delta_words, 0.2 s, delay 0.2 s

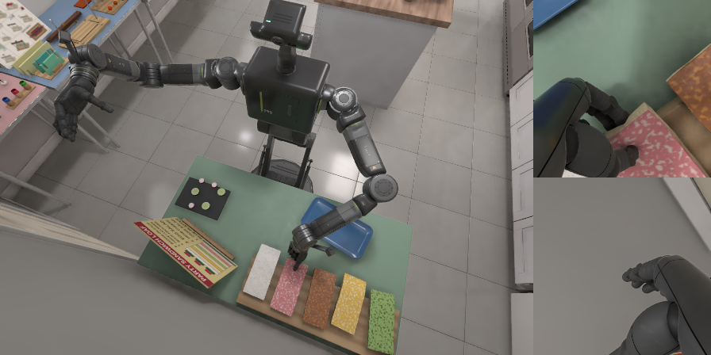R -475 520 407, 67 17 -72, -73 -5 -68, 96, tips 15 -12 123, 21 106 124, 4 106 125, -13 107 122, -28 104 102. L 96 1086 105, -29 66 -69, -26 -75 -61, 11, tips 15 -33 124, 23 -58 125, 6 -59 125, -10 -40 64, -21 -39 57. Base. Camera 1993, -2 91 42, 100 2 0

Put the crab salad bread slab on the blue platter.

R right 0 tipaway 0 L right 1 away 2 close 2t500498500i500502500m500501500r500499499l500499500 B500500500
